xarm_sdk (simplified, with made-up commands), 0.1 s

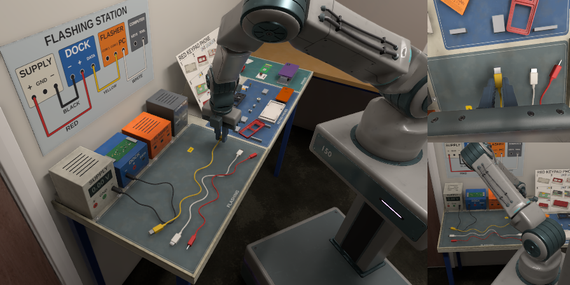R 320 -346 39, -12 -8 -99, -57 82 0, 12. Base. Camera 718 324 666, -37 -67 -64, -89 45 5
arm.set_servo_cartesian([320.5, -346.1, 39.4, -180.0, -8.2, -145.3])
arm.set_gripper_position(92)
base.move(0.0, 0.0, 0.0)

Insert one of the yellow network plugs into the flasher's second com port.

arm.set_servo_cartesian([332.7, -349.7, 52.5, -180.0, -8.2, -136.5])
arm.set_gripper_position(2)
